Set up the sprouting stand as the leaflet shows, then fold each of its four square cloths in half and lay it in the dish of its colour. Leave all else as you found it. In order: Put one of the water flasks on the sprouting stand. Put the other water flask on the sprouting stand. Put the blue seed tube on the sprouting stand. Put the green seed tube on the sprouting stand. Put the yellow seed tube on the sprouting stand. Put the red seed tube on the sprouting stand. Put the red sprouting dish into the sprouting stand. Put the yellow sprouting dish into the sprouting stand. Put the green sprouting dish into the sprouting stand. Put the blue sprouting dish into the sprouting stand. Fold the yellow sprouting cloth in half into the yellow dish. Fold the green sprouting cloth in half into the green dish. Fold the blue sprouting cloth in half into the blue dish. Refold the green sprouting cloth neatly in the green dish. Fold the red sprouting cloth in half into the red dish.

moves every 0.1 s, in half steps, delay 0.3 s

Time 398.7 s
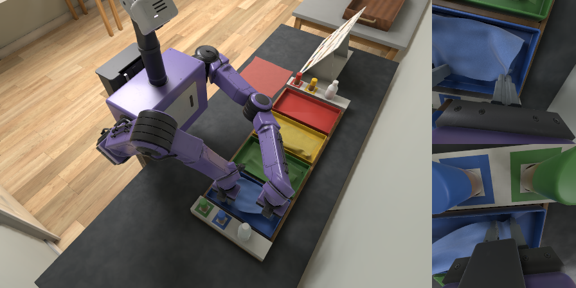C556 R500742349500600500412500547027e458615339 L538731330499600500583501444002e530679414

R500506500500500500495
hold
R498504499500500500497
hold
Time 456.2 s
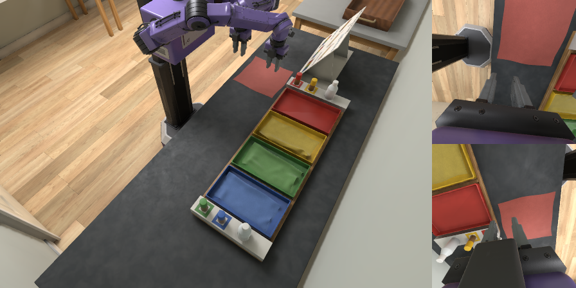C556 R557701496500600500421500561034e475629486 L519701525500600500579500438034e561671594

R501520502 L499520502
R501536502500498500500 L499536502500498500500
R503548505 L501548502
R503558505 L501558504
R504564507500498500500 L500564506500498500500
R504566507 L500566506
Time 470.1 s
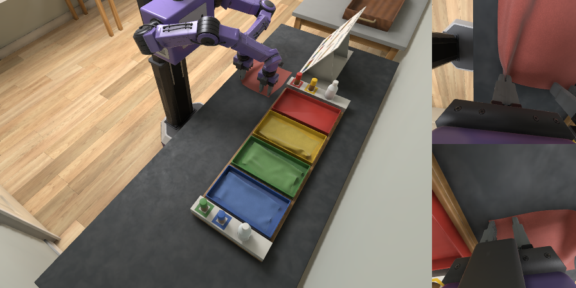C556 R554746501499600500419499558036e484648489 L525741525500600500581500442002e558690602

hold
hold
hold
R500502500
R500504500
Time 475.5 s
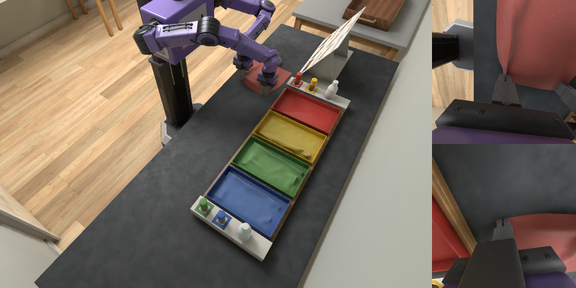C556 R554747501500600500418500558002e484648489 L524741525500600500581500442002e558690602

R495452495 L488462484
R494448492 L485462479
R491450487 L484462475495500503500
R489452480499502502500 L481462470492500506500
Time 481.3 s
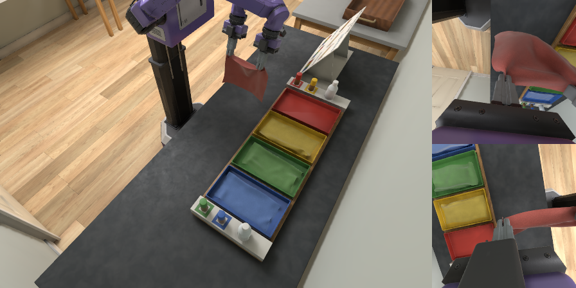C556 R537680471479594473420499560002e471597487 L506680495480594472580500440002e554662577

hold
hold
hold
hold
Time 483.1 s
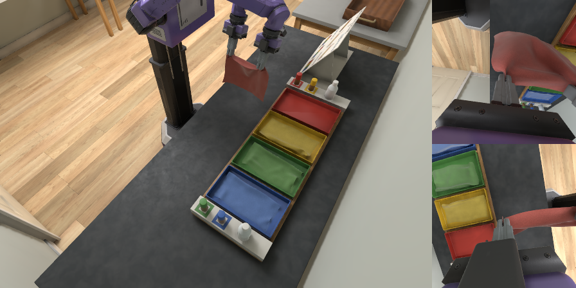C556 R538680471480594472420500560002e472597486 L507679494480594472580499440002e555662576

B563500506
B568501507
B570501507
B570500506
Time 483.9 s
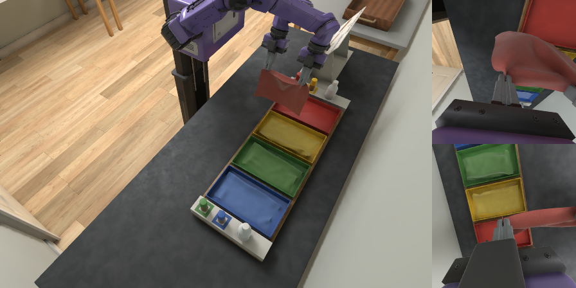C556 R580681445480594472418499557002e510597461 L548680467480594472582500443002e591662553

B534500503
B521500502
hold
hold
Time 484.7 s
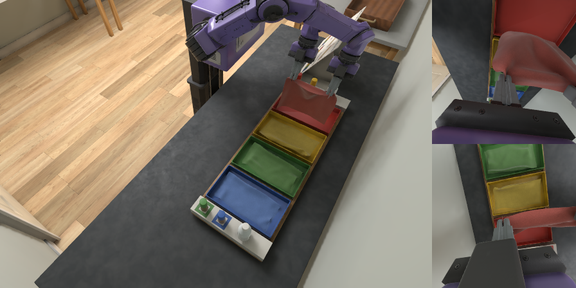C556 R601680433480594472417499556002e534597445 L569680455481594472583500444002e613662539

hold
hold
hold
hold
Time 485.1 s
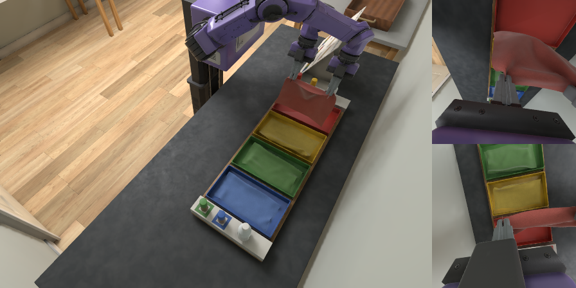C556 R601681433480594472417499556002e534597445 L569680454481594472583500444002e613662539

hold
hold
hold
hold
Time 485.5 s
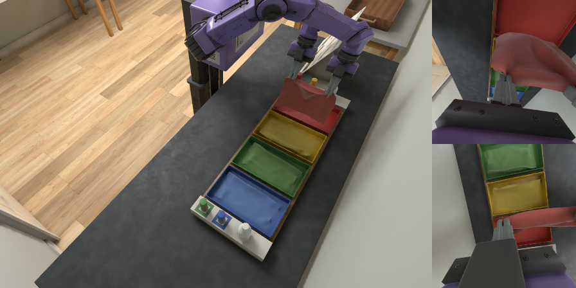C556 R601680433480594472417500556002e534597445 L569679455481594472583500444002e613662539

hold
hold
hold
hold
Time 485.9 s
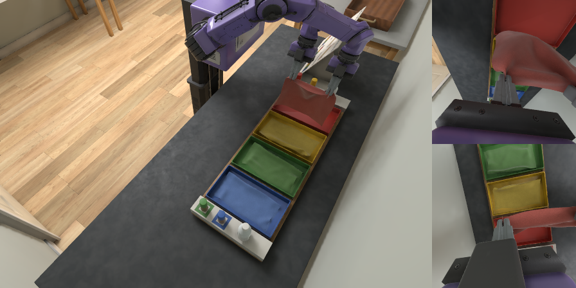C556 R601680433480594472417500556002e534597445 L569679455481594472583500444002e613662539

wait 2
R502500501500502500500 L502500501500502500500
R504500499500506500500 L505502503500504500500
R509504498500510500500 L511504505500506500500
R509508496500512500500 L513508507500508500500
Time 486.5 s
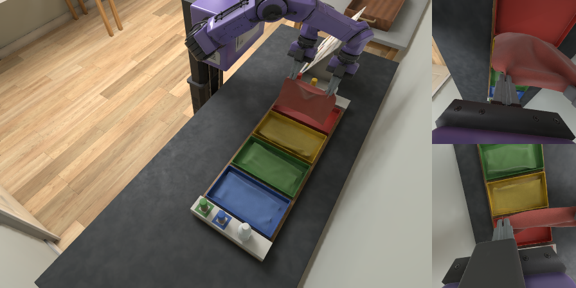C556 R601680433480594472417500556002e534597445 L569679455481594472583500444002e613662539

R509512498499510498500 L514510508500510500500
R505516497 L513514507500508500500
R502518499 L509518504500506500500
R500520500 L505522503
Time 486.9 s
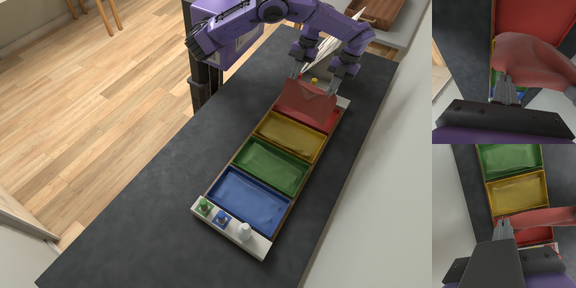C556 R602681433479594473420499560002e535598446 L570680455480594472581500442002e614662540

R500520500 L502524501
R500520500 L502524501
R500520500 L500524500
R500520500 L500522500
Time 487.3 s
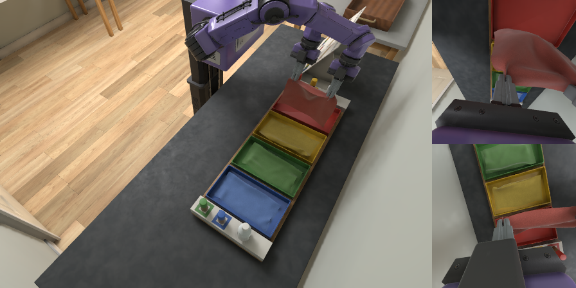C556 R603684432479594473421501562002e537600446 L572683456479594473579500438002e614663542

R500516500 L500520500
R500514500 L500518500
R500510500 L500514500
R500508500 L500510500
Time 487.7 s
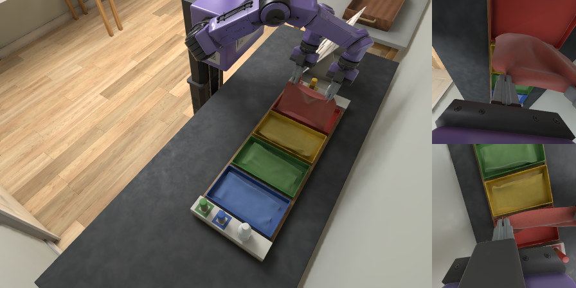C556 R603687432479594473421501562002e537601446 L572687456479594473579500438002e614665543

hold
hold
hold
hold
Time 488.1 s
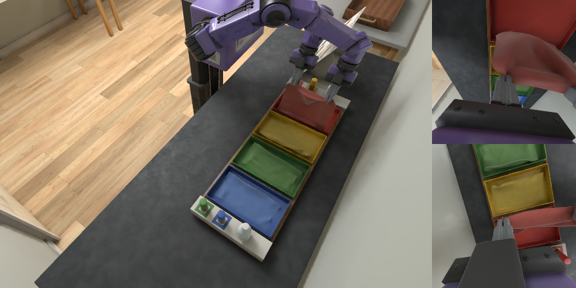C556 R603689432479594473421501562002e538602446 L572689456479594473579500438002e613667544

hold
hold
hold
hold
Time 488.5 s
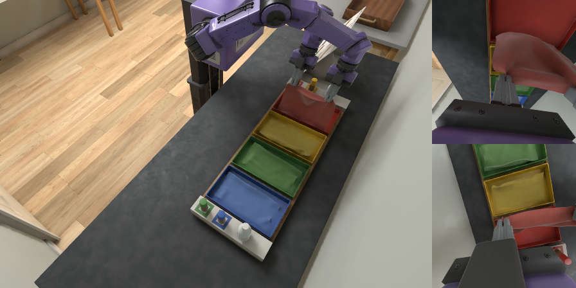C556 R603689432479594473421501562002e538602446 L572689456479594473579500438002e613667544

hold
hold
hold
hold
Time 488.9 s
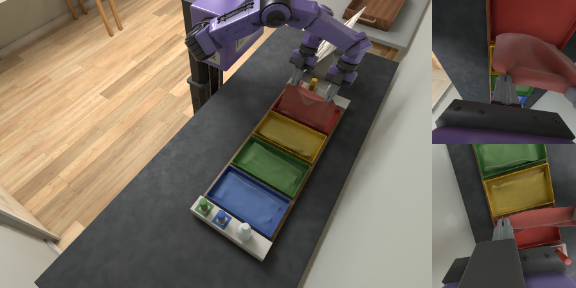C556 R603689432479594473421501562002e538602446 L572689456479594473579500438002e613667544

hold
R499502498 L496502499
R499502496502500501500 L495502497
R498504491 L493504494
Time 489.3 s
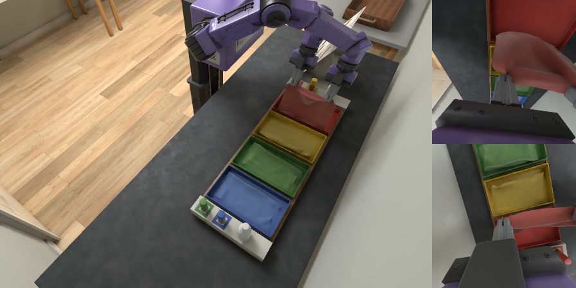C556 R603689432479594473421501562002e538602446 L572689456479594473579500438002e613667544

R497504489501498502500 L492504492500498500500
R497508489 L490506489
R497510489 L490506491
R501510496500498500500 L493510494
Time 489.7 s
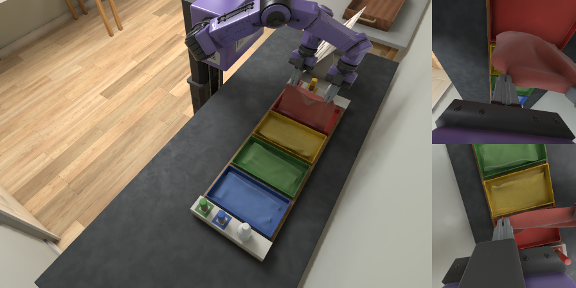C556 R603690432479594473421500561002e538602446 L572690456479594473579500438002e613667544

R503510503 L498512499
R508508508 L500512506500498500500
R509508513 L505510512
R511506513 L507506514
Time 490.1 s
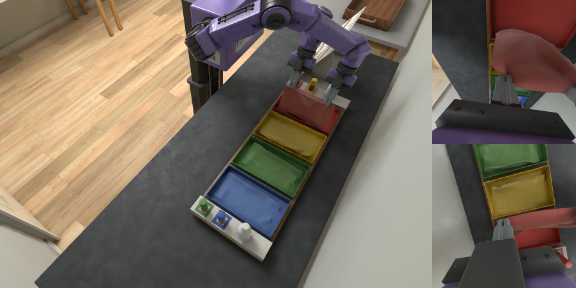C556 R602691430478594473420499561002e538603445 L571691454479594473579500439002e612668542

R511506513 L509506515
R511506513498498499500 L509504515
R511506513e506510502 L507506514
R509506515e506510502 L507506514502498501500
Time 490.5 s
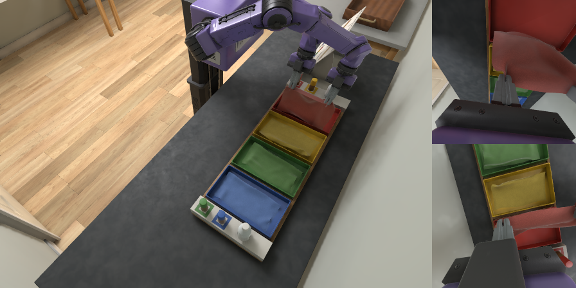C556 R604693432478594473420499560002e539604446 L571693456480594472580499440002e612669544

R509506513e506510502 L507508514
R509508513501500498500 L507508514
R509508513 L507508514
R509510513501498498500 L507508514
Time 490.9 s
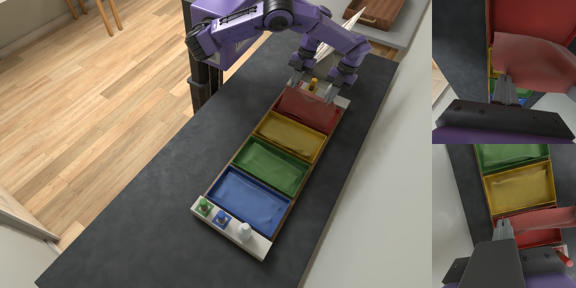C556 R605694434479594472420499559002e541606446 L573694458480594472580499440002e613669546

R509510513 L509508515
R511510513 L507508512500498500500
R511508513 L507508512
R510508511 L507510512
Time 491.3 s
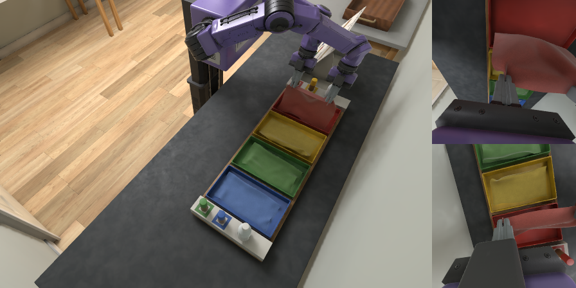C556 R606695436479594473419499559002e542608447 L574695460480594473580500441002e613670549

R510510511 L507510514
R508510510 L507512512
R508512510500498500500e507516498 L505512512
R508512510e506518491 L505512512
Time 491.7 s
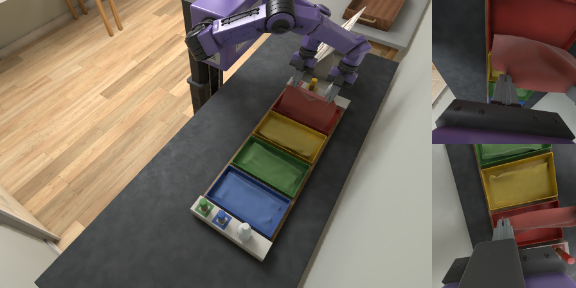C556 R608696439479594473419499559002e543610449 L576697462481594472581499441002e613670552

R508514510e507520489 L505512512
R510512511 L506512510
R508512510 L506512510501498502500
R508512510 L505512512
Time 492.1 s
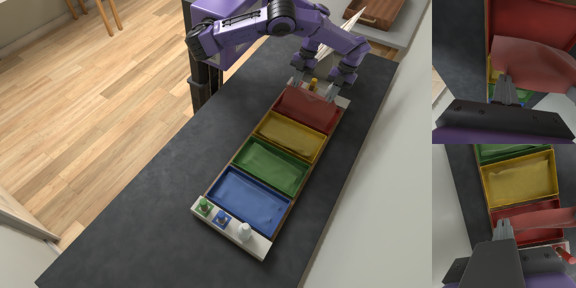C556 R609698440479594473419499558002e544612449 L577698463481594472581499441002e613671554

R508512510 L505512512
R508512510 L505512512500500500500
R506510508 L504510509
R505508505 L502508507
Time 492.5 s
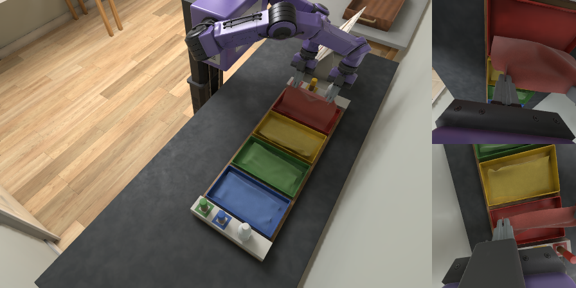C556 R610700442479594473419499558002e545615449 L578700465480594472582500442002e613672557

R503506503e502508494 L501506504
Re500506492
L499502502
hold
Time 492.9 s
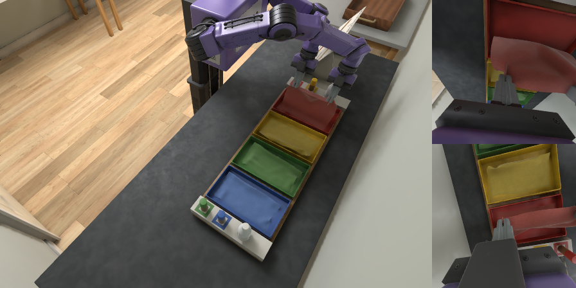C556 R611702443479594473419499558002e546617450 L579702466481594472581499442002e613673559

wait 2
R501502502 L501502504
R503504503501498498500 L502506507
R506508508 L504510509502500499500
R508510510 L505512512
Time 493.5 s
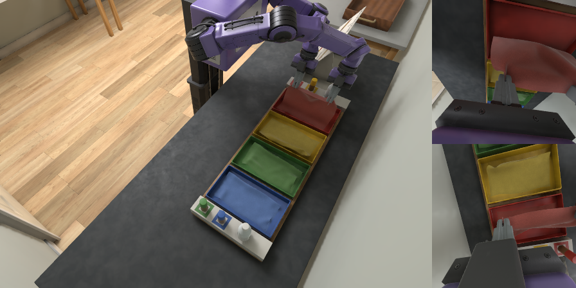C556 R611702444479594473419499558002e546618449 L579702466481594472581499442002e613673559

R509514513503500497500 L507514514504500499500
R509516513 L509514515504500499500
R509516515503500497500 L508516517504500499500
R509516515503500497500e505516497 L508516517
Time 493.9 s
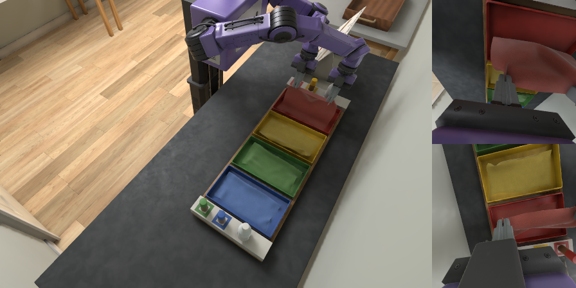C556 R612703445480594473418499557002e547619449 L580704467481594473581499442002e613673560

R509516515e503518495 L508516517503500497500
R510516515503502497500e504522491 L510516517505500497500
R511516513503500497500 L510518515
R510516515503500497500 L510518515504500499500
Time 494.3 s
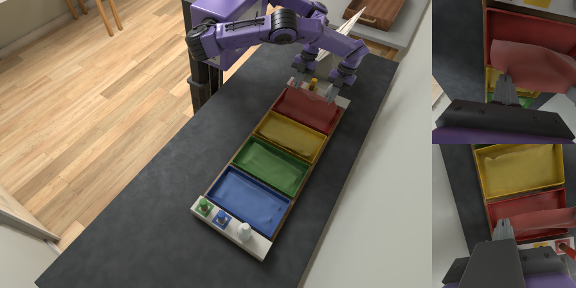C556 R613706447481595474418499557002e547621450 L581706470482595474581500442002e613673563

R510516515503500497500 L509518515504500499500
R509516515503500497500 L508516517
R509518515503500497500 L508516517503500497500
R509516513503500495500e503514497 L510516517503500497500
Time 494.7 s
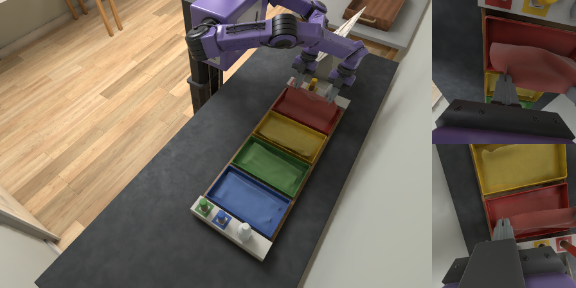C556 R615709449483596476418499558002e548624449 L583709472483596476581500442002e613673565

R510516515e503520497 L509516515
R510516515503502497500e501522496 L509516515504500499500
R509516515503500497500e507522498 L509516515504500499500
R509518515503500497500e504518501 L509516515505500497500
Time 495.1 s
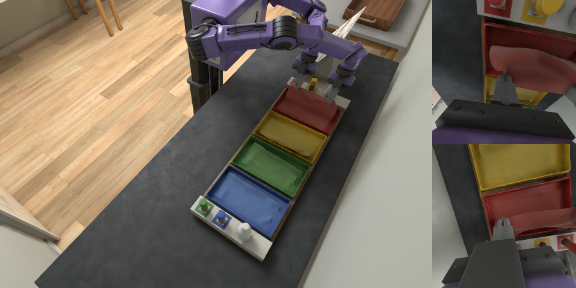C556 R616711452484596478418500557002e549627450 L584712475485596478581500442002e613673567

R509518515506500493500 L509518515507500496500
R509520513508502492500 L509520515508500494500
R509520513511502490500 L509520515510500492500
R508522510513502491500 L509520513513500491500
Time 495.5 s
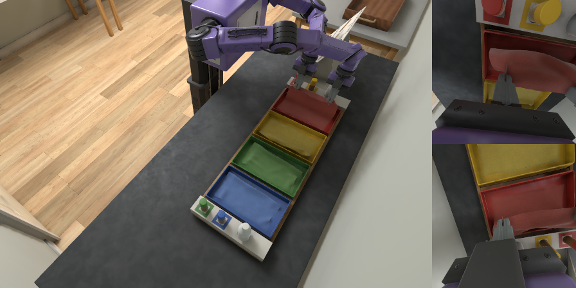C556 R618714454486597480418500558002e549630449 L586714477485597480581500442002e612673569

R506522508513500491500 L508520510513500491500
R503520503513500491500 L504520507513500491500
R497518495511500490500 L498518499512500493500
R494514490510500492500 L494516492510500492500
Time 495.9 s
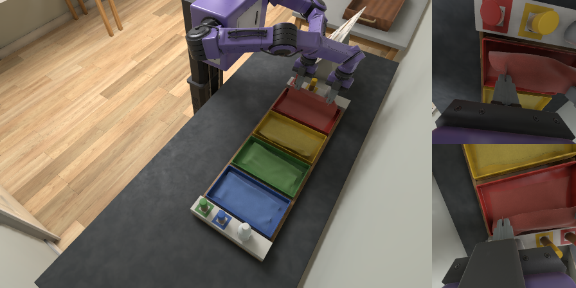C556 R619717457490598485419501559002e549631448 L587717480489598485581500442002e613672569

R491510485508500494500 L489512487508500494500
R490510485507500496500 L488512484507500496500
R488510484505500495500 L488510484505500495500
R490510485505500495500 L488510484505500497500
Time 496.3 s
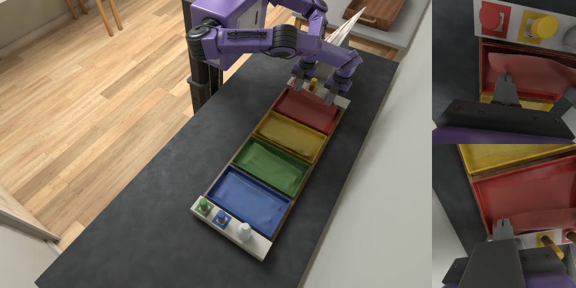C556 R619721456495599491419501559002e548630444 L588721480494599491581500442002e613671565

R490510483 L488510484505500497500
R490510485505500497500 L490512485505500497500
R490512485 L490512485505500497500
R490514485503500497500 L490514485
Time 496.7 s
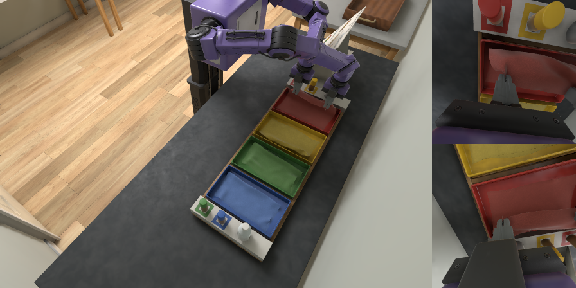C556 R618722454497600495419501558002e547628440 L586722477497600495581500442002e613672560

R490514485503500497500 L490512485503500497500
R490514485 L489514487503500497500
R491512485502500499500 L489512487
R491510487502500499500 L491510487502500499500
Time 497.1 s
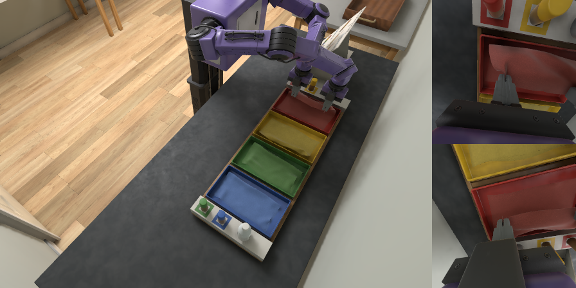C556 R616724452498600497419500558002e546627437 L584724475498600498581500442002e613672555

R494508490 L492508490502500499500
R496506493502500499500
hold
hold
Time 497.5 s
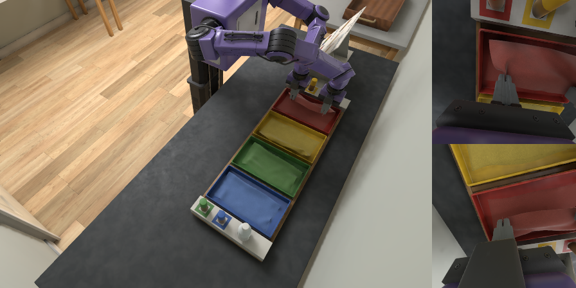C556 R614726449500600499419501558002e545627435 L583727473500600499581500442002e612673552

hold
R498502499 L496502499
R497504497 L495506497
R493506494 L493508496
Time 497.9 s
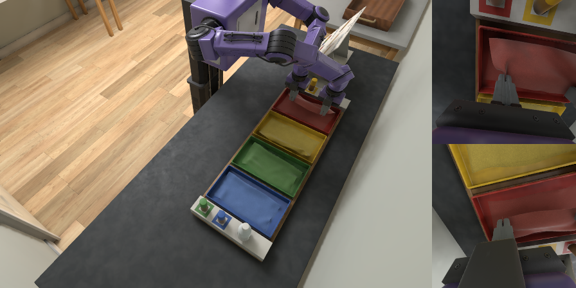C556 R614727448500600500419500558002e545627433 L582727472500600500581500441002e612673550

R491508494500502500500 L491510494
R489512493 L489512493
R487514493 L487514493
R487516493 L487514493
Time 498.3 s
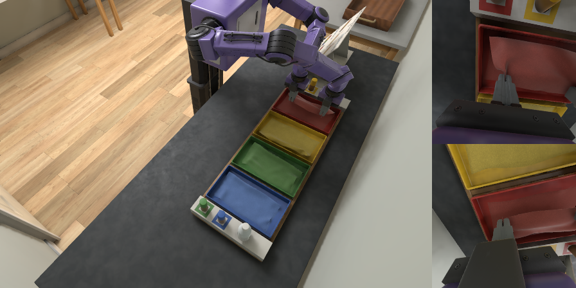C556 R613728448500600500419500558002e545627433 L581728471500600500581500441002e612673550

R487516493 L487514493
R487514493 L488516491
R489516493 L487516493
R489516493 L489518493502502501500
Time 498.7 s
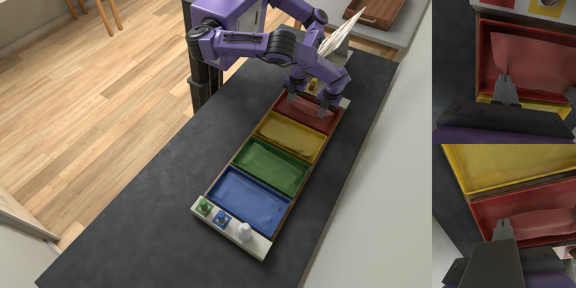C556 R611730447500600500419500559002e544627432 L580730470500600500581500441002e611674548

R491518494 L489516495
R491518496 L491518494
R491518496 L491518494
R491518496 L493518494
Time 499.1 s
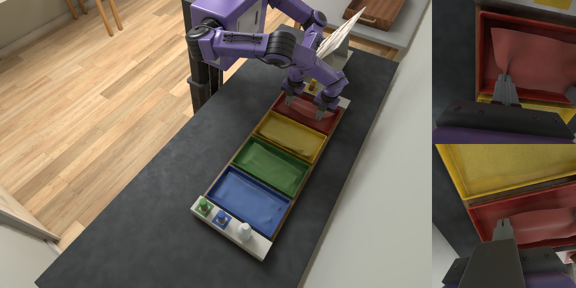C556 R609733446500600500419500559002e544627431 L578733469500600500581500441002e609676547

R493518494 L493518496
R495520497 L495520497
R497520497 L496520499
R498518499 L498518499
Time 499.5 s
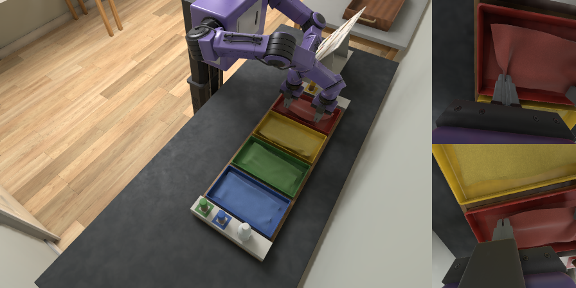C556 R608736445500600500419500559002e544628431 L576736468500600501580500441002e608677545

R500516500 L498516499
R500512500 L498512499
R500510500 L500510500
L500506500
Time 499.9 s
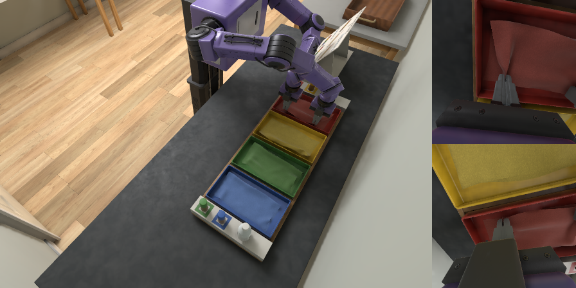C556 R608739444500600500419500559002e544630431 L576739468500600501581500441002e607679545

hold
hold
hold
hold
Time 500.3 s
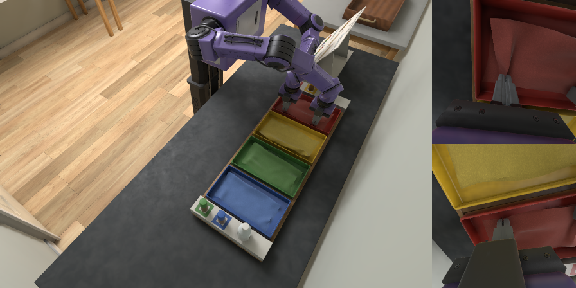C556 R608740445500600500419500559002e545631431 L576740468500600501580500441002e607680545

hold
hold
R495498503
R493498504
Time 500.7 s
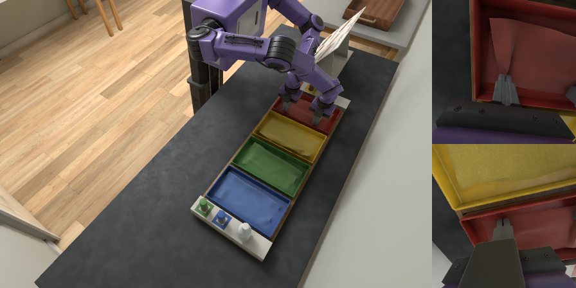C556 R608741444500600500419500559002e545632431 L576741467500600501581500441002e607680545

R490500506
R490500506
hold
hold
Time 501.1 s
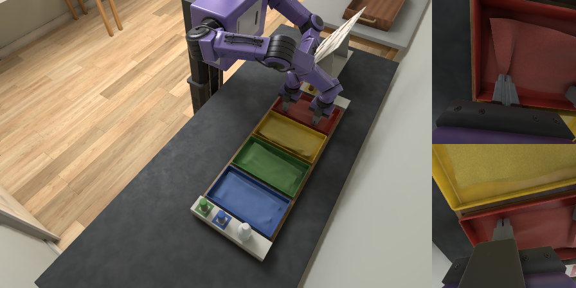C556 R607740445500600500419500559002e544631431 L576741467500600501581500441002e607680545

hold
R499500502
hold
hold
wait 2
